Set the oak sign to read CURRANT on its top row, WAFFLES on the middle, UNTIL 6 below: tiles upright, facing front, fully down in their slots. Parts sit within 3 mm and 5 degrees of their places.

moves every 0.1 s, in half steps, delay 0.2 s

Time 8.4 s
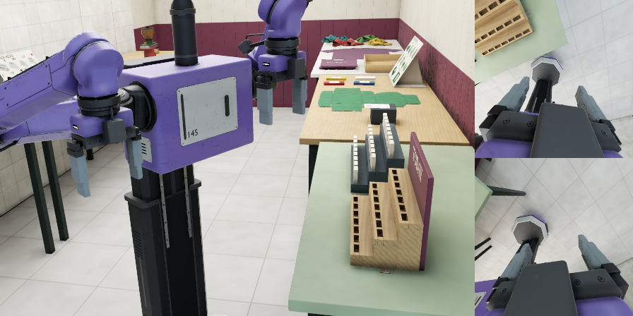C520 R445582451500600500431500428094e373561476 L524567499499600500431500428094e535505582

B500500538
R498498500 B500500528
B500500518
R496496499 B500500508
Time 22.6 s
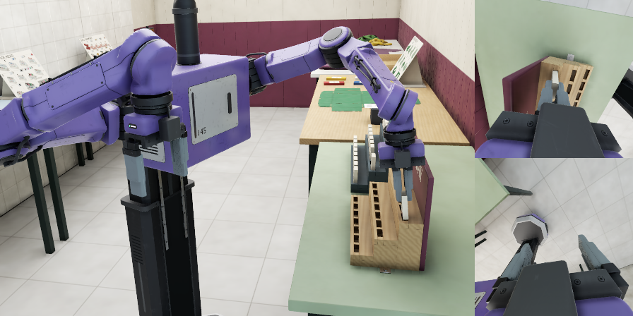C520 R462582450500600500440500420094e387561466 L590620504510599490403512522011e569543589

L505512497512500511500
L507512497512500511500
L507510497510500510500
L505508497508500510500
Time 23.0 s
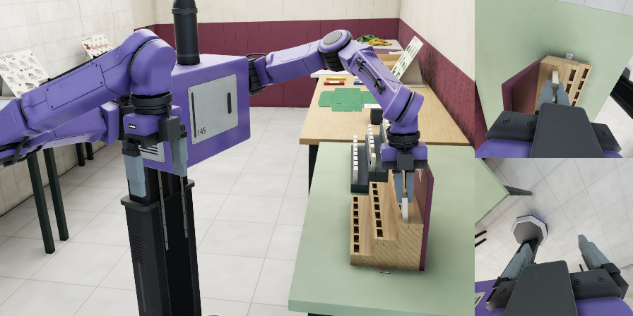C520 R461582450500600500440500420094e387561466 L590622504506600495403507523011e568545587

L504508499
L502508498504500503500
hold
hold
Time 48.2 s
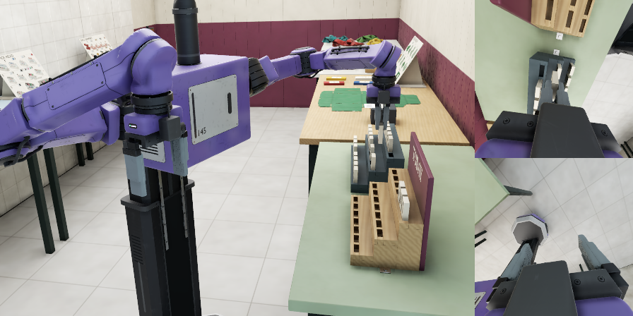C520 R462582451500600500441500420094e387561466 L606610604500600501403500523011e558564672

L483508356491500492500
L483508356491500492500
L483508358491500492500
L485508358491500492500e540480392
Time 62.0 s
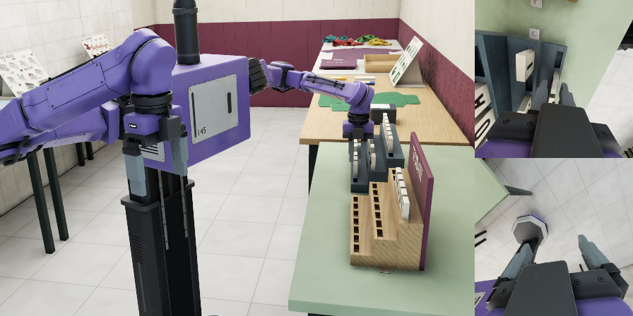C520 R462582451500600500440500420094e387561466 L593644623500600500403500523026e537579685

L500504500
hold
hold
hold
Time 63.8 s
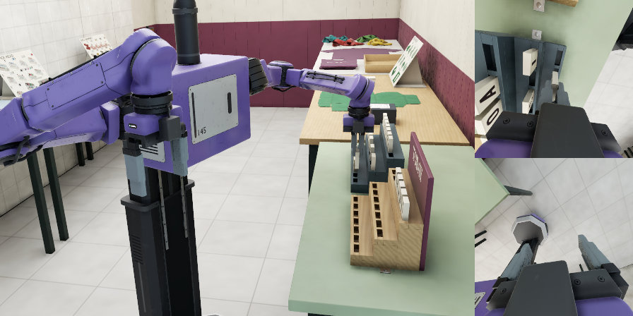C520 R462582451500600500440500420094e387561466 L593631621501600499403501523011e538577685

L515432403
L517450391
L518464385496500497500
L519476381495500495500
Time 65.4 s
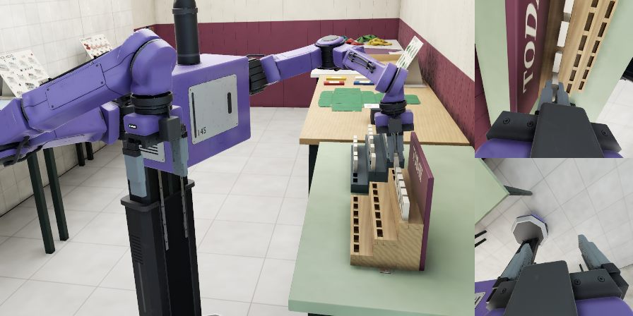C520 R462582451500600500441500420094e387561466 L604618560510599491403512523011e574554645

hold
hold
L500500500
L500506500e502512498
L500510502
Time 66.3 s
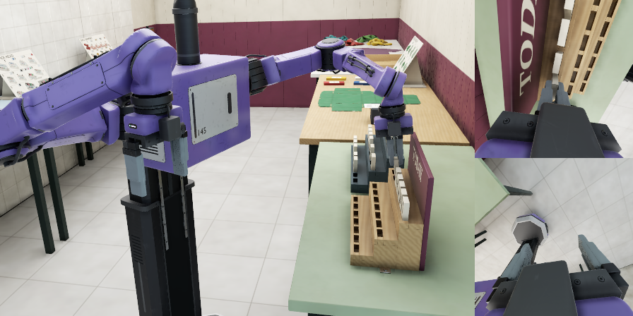C520 R462582451500600500440500420094e387561466 L603621560511599490404513523011e574556646

L504508499510500510500
L505512497510500512500
L505512497510500510500
L505508495510500510500
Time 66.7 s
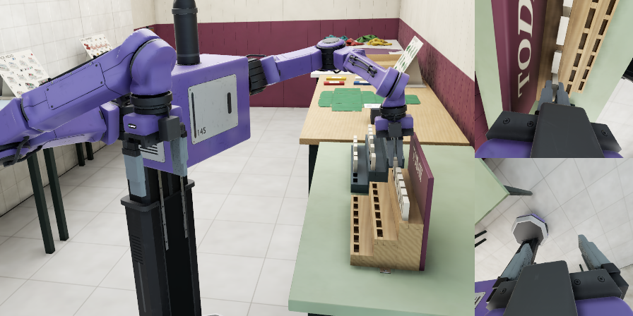C520 R462582450500600500440500420094e387561466 L604622561506600494403507523011e575556643

L505506497509500508500
L503508496507500505500
L502508498
hold
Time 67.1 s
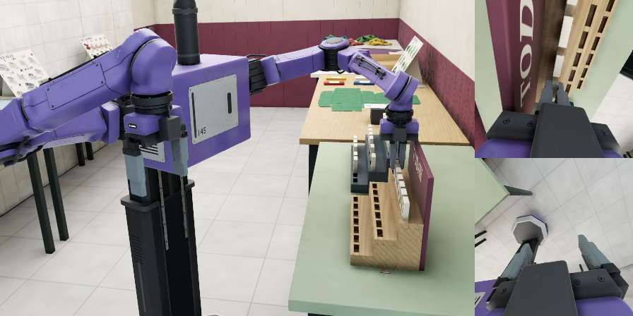C520 R462582451500600500441500420094e387561466 L604624560501600500403501523011e577555639

hold
hold
L502498500
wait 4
L500498500
hold
hold
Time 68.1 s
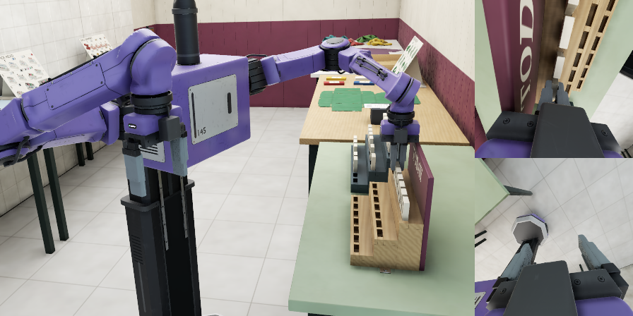C520 R462582451500600500440500420094e387561466 L604624560500600500403500523011e577555638

hold
L500498500500500500515
hold
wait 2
L500490502
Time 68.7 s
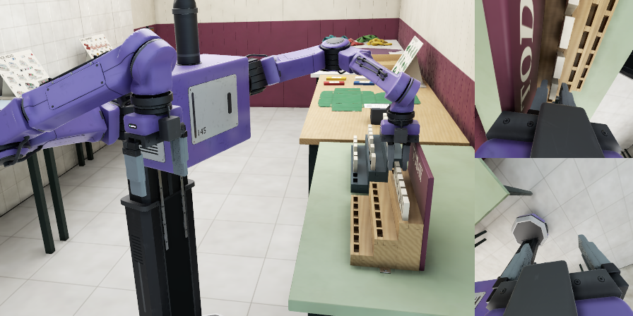C520 R462582451500600500441500420094e387561466 L604624560500600500403500523026e577555638

L501472504
L502456521
L503452556
L505460591
L506474615
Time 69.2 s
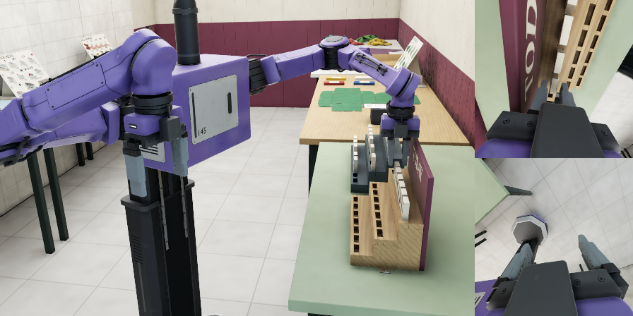C520 R462582450500600500440500420094e387561466 L605619563501600500403501523026e576553641

L506486624
L506496627
L506500625
L506504625
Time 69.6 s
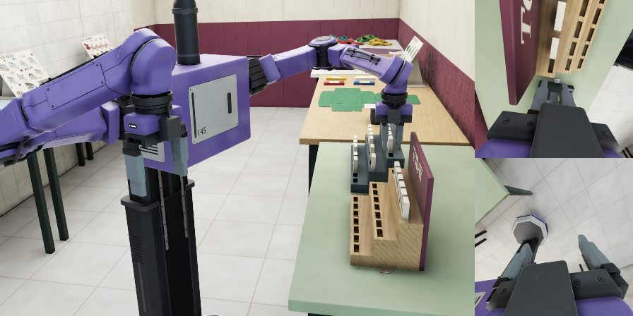C520 R462582451500600500441500420094e387561466 L605616580501600499403501523026e571555654

L506506625
L506510627
L506514625
L506520625
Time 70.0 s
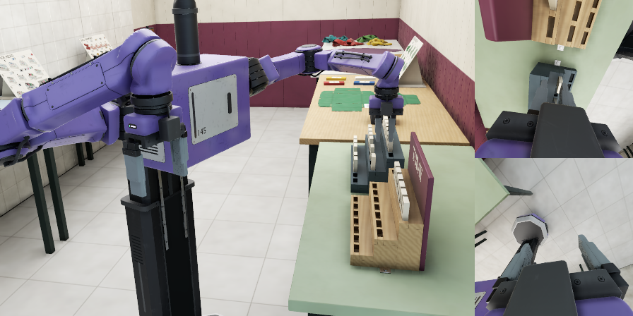C520 R462582451500600500440500420094e387561466 L606616601501600499403501523026e561563669

L507532620e434544548
L506548613
L504562596
L503568566
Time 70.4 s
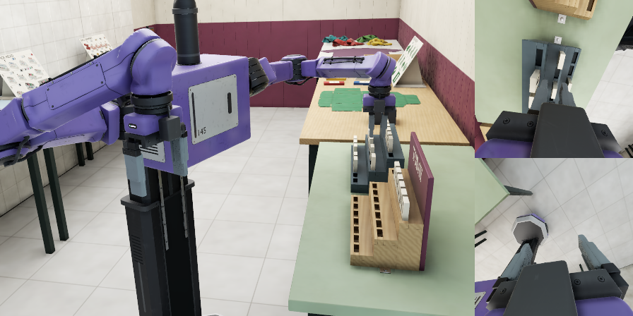C520 R462582451500600500440500420094e387561466 L607620621500600499403501523026e549572679

L501566537502500500500
L501552515
L501534504
L500516500
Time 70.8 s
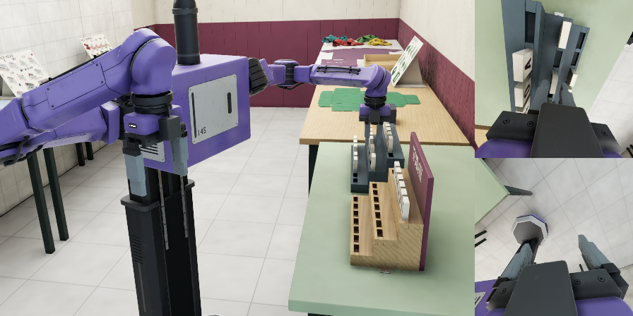C520 R462582451500600500440500420094e387561466 L608632632500600500403500523026e542576683

hold
hold
hold
L500498500500500500474
hold
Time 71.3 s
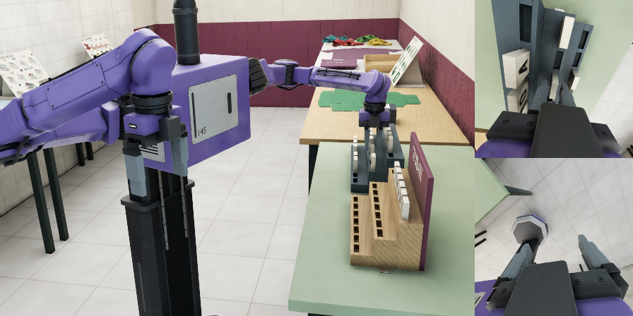C520 R462582451500600500440500420094e387561466 L608635632500600500403500523026e542577684

hold
hold
L500490500
L500468500
L499442494
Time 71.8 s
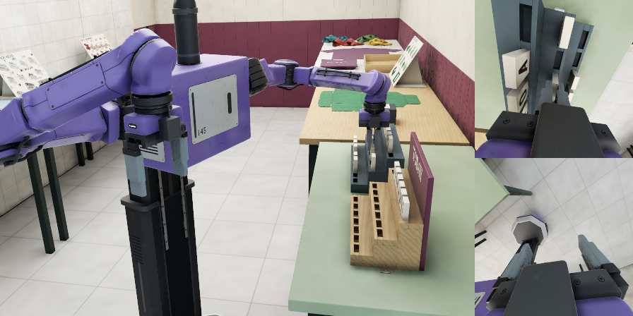C520 R462582451500600500441500420094e387561466 L608635632500600500403500523011e542577684

L498418477
L497412453
L497422424
L496440404
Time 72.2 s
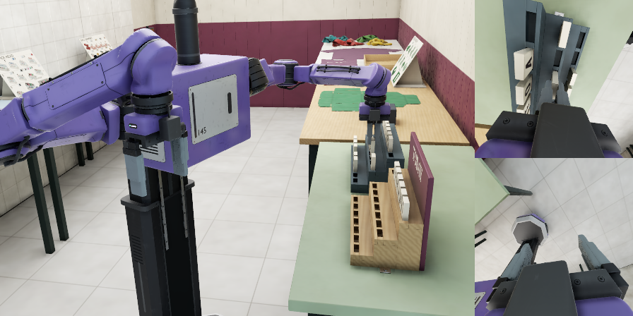C520 R462582451500600500440500420094e387561466 L608626630501600500403501523011e543575683

L495458389
L494472383498500500500
L495482379496500497500
L495490379493500495500
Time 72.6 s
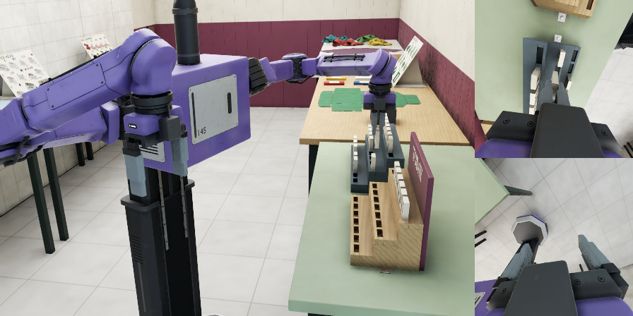C520 R462582451500600500441500420094e387561466 L607616614500600501403500523011e554568676

L498494377491500492500
L498498377489500492500
L498500377490500490500
L496504385490500490500
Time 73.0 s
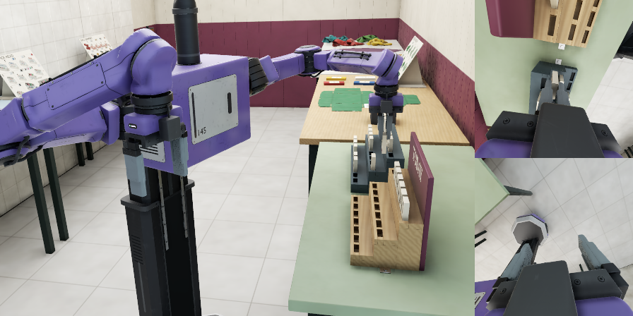C520 R462582451500600500441500420094e387561466 L607614594503600498403503523011e564561666

L498510404490500490500
L500514429489500492500
L502518460
L501518482
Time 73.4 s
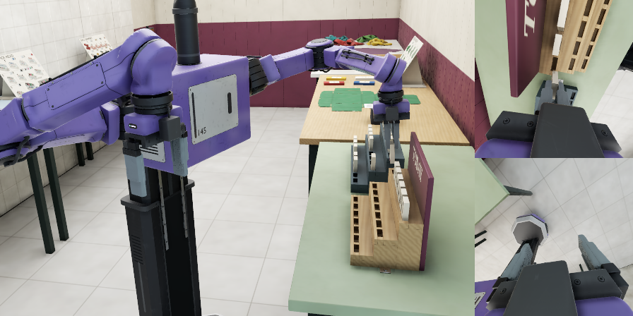C520 R462582450500600500440500420094e387561466 L606616575508599493403510523011e570557656

hold
L500504500
hold
hold
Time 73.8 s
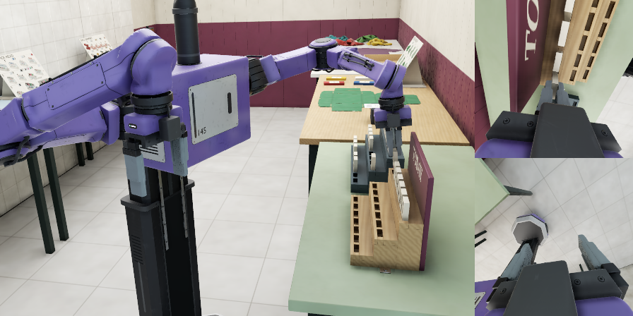C520 R462582451500600500441500420094e387561466 L606618572510599491403512522011e570557655

hold
L500500502
L500504502
L500508500
L498510502
L497506506
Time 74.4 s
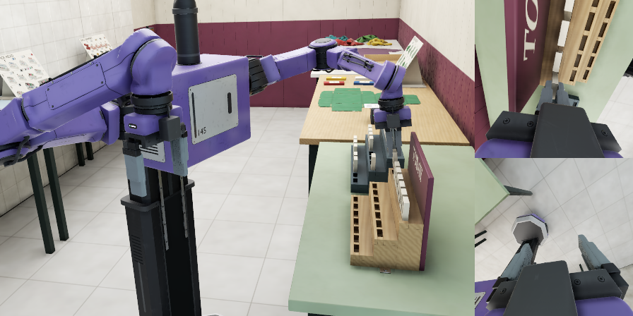C520 R462582451500600500440500420094e387561466 L606619572510599490403512522011e570557655

L497504507502500500500
L499504504505500505500
L502506500509500508500
L504510499510500510500
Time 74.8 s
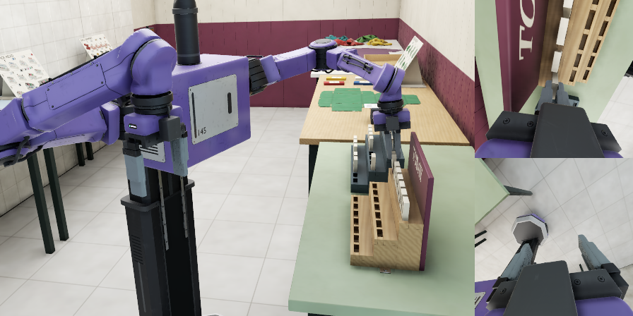C520 R462582451500600500440500420094e387561466 L606620572510599491403512522011e570558656

L505510497510500510500e514500472
L505510497510500510500
L505508497509500508500
L505508497507500505500
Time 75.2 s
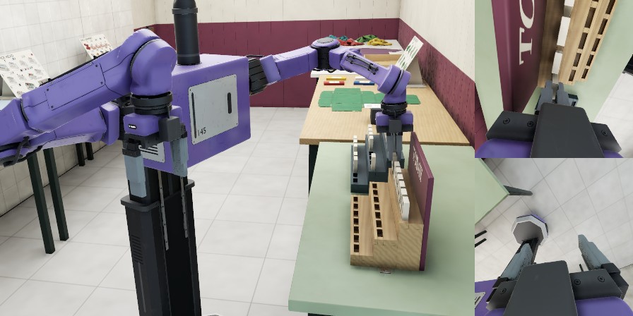C520 R462582450500600500440500420094e387561466 L606622572505600495403506523011e572557652

L503508496505500505500
hold
hold
hold
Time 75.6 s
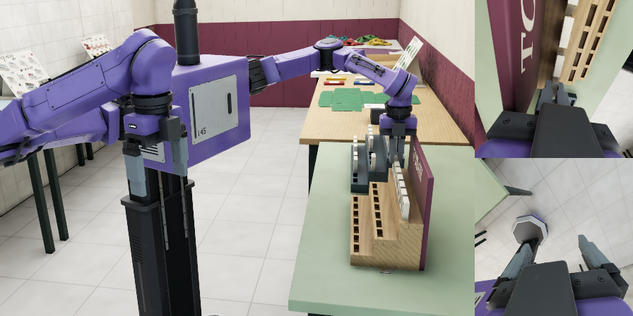C520 R462582451500600500441500420094e387561466 L607624571500600500403500523011e574556647

L500500500500500500515
hold
hold
hold
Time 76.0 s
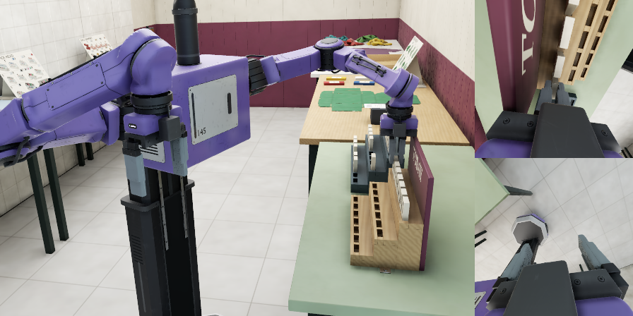C520 R462582451500600500441500420094e387561466 L607624571500600501403500523026e574556647

L500494500
L500476500
L502452502
L502420511
L505400525
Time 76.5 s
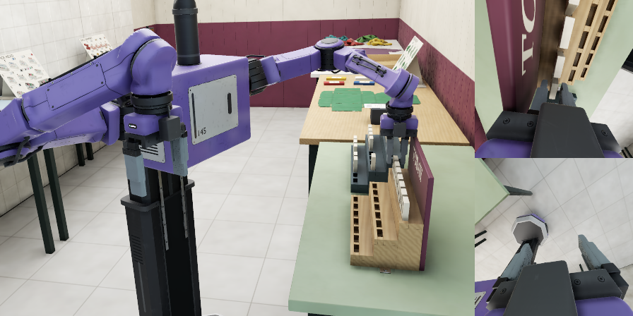C520 R462582451500600500440500420094e387561466 L607622571500600500403500523026e574555647

L512404555
L520426587
L527462613500500500500
L530494626
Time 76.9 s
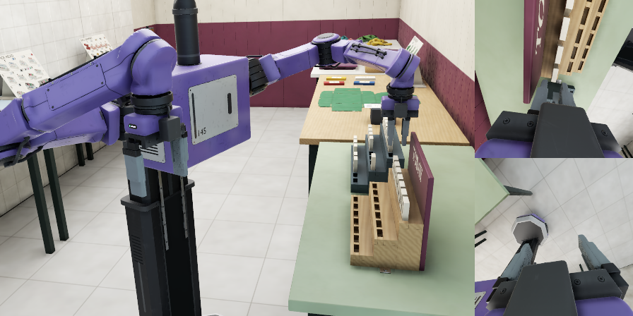C520 R462582450500600500440500420094e387561466 L608609575500600500403500523026e572552651

L531514632
L531520632
L531522632
L531522632
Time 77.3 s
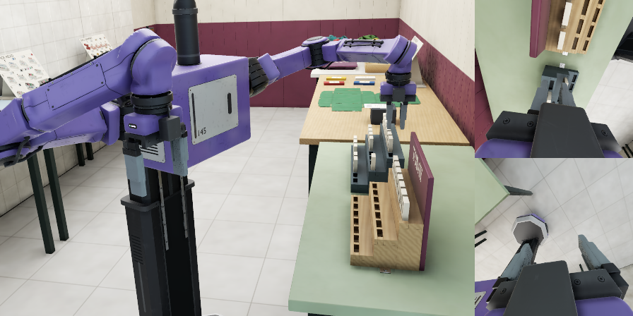C520 R462582451500600500441500420094e387561466 L613605594500600499403500523026e565557663

L531524634
L531524634
L531524634
L529524632e463528532
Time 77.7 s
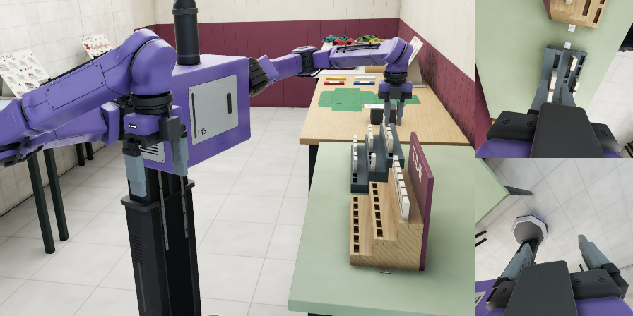C520 R462582451500600500440500420094e387561466 L618609616500600499403500523026e557565673

L529524632
L529526632
L530528630
L527532621
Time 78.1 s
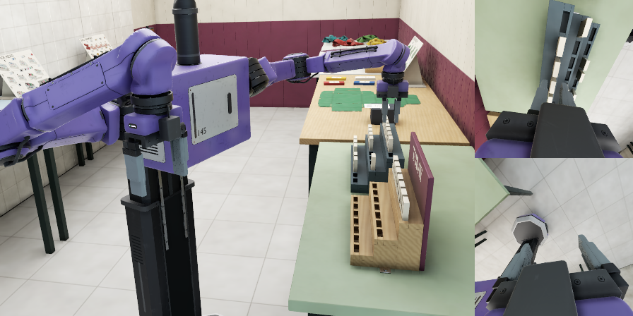C520 R462582451500600500440500420094e387561466 L624614641500600499403500523026e549572679

L522538598
L517542571
L510540541
L504534519
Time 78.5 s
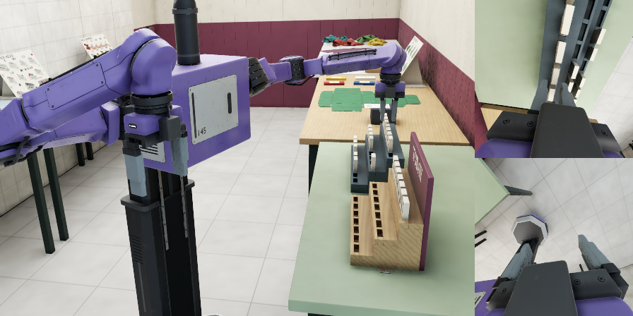C520 R462582451500600500441500420094e387561466 L628619660500600499403500523026e547574681

L501522506
hold
hold
hold
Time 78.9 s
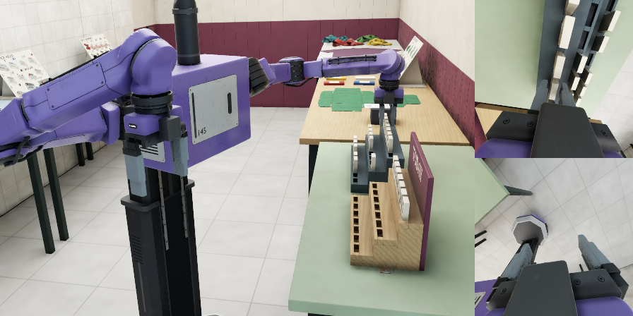C520 R462582451500600500440500420094e387561466 L629625664500600500403500523026e547574681

L500498500500500500474
hold
hold
hold
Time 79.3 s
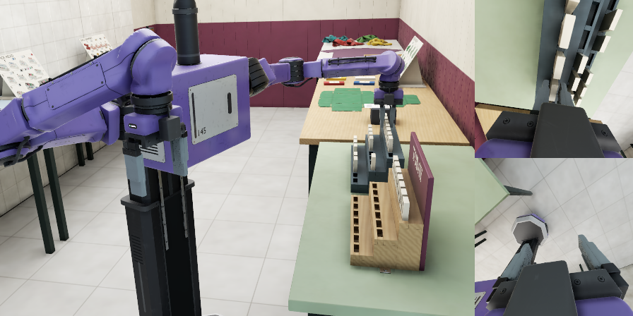C520 R462582451500600500441500420094e387561466 L629625664500600500403500523011e547574681

L500496500
L500476500
L500452498
L499418494
L496394489
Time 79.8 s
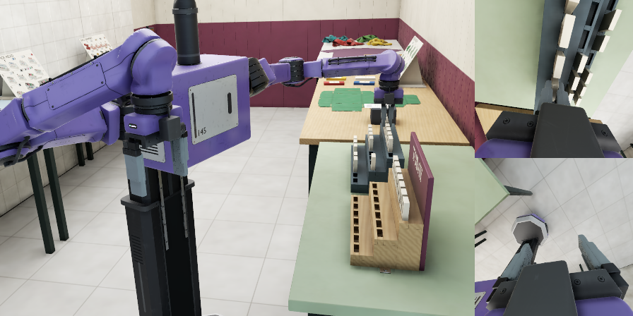C520 R462582451500600500441500420094e387561466 L629622664500600500403500523011e547574681

L488382467
L479390443
L469424410
L463464387
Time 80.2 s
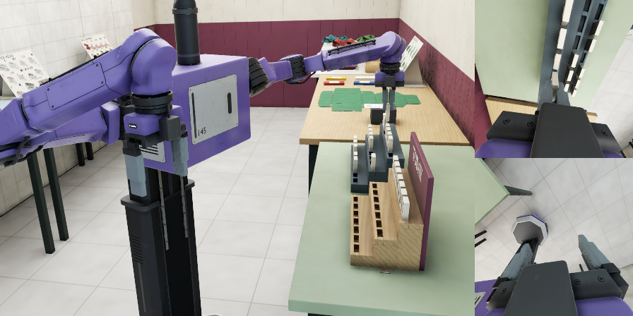C520 R462582451500600500440500420094e387561466 L627605659501600500403501523011e549571680

L458498372
L455516367
L455522365
L453526364
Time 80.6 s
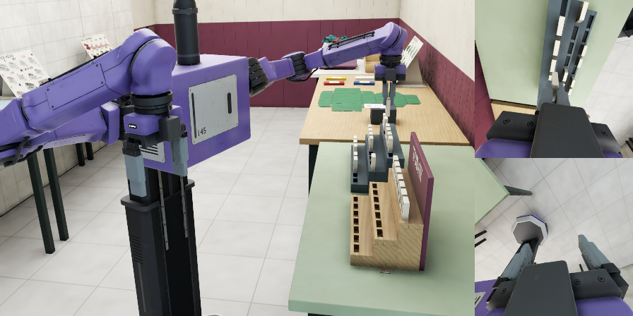C520 R462582451500600500440500420094e387561466 L621601639501600501403501523011e551570679

L453526364
L453526364
L453524364
L455526365
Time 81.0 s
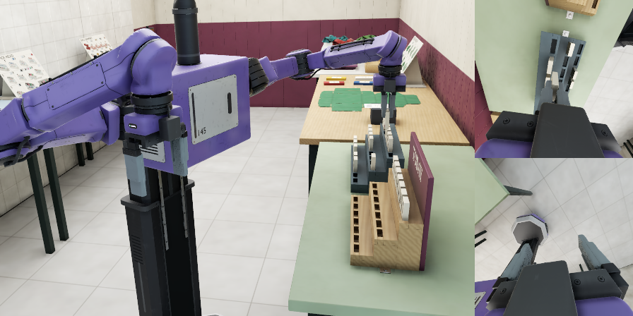C520 R462582451500600500441500420094e387561466 L614606617500600501403500523011e555566675

L455526365498500500500
L455526365496500499500
L454524363494500497500
L453524364494500497500
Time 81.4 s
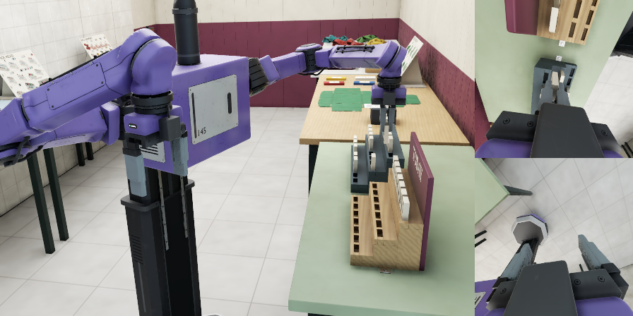C520 R462582451500600500441500420094e387561466 L606610595501600501403500523011e563561666

L453524364495500495500
L455526365495500495500e546480409
L456526363493500495500
L456526363493500497500
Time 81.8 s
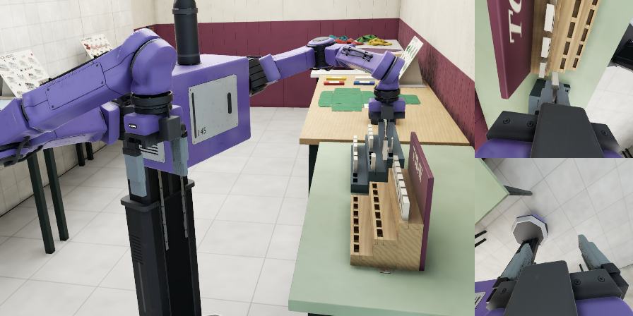C520 R462582451500600500441500420094e387561466 L599614572503600499403503523011e571555652

L456524363493500497500
L454524363493500497500
L454524363493500495500e518494377
L454526363493500495500e511504380
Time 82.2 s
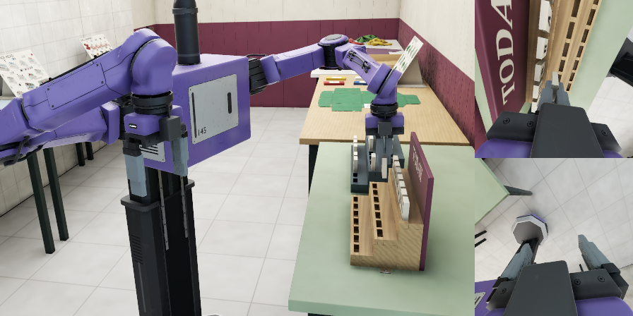C520 R462582451500600500440500420094e387561466 L592618549505600496403506523011e577552634

L455528365493500495500e504510376
L455528365e494510375
L458528372495500495500e487514381
L460530380495500495500
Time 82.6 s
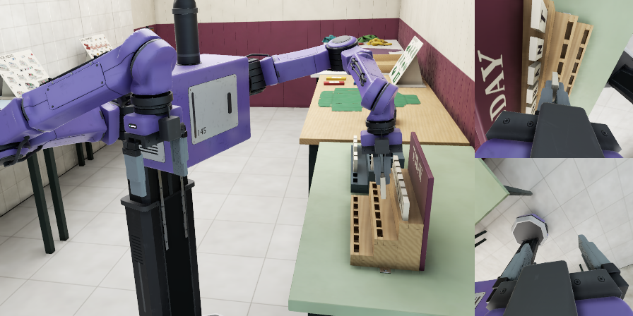C520 R462582451500600500441500420094e387561466 L585623527508599493403509522011e578552613

L466530402
L474530424
L485528454
L494524478
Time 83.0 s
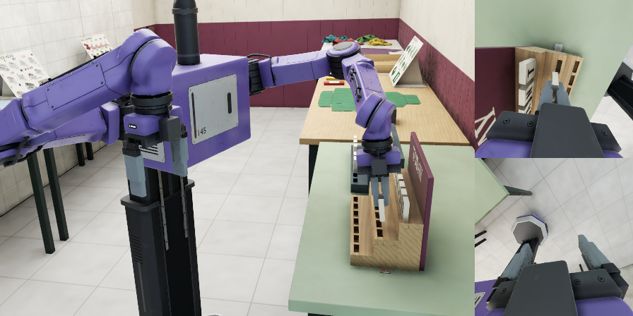C520 R462582450500600500440500420094e387561466 L579628509510599492403512522011e575555596

L499516494498500500500
hold
L500502500
hold
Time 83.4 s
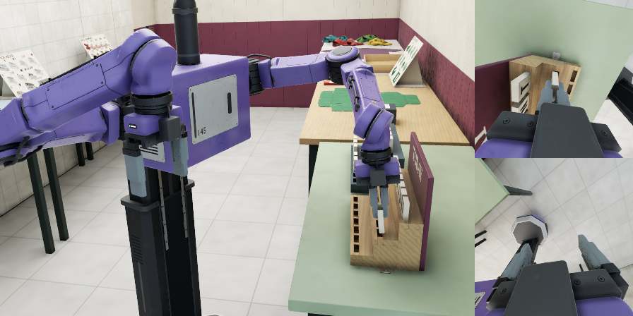C520 R462582451500600500441500420094e387561466 L578632506510599491403512522011e574556593

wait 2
L500500500
L500504500
L500508502
L497508506
